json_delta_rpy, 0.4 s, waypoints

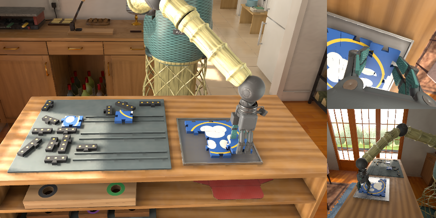R 822 234 45, 0 0 -100, 100 9 0, 71. Base. Camera 1680 -42 725, -85 -2 -53, -3 100 2

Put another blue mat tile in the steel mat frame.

{"arm": {"position": {"x": -0.5, "y": -0.7, "z": -5.9}, "rotation": {"roll": -0.3, "pitch": -0.2, "yaw": 0.0}, "grip": 0.61}}
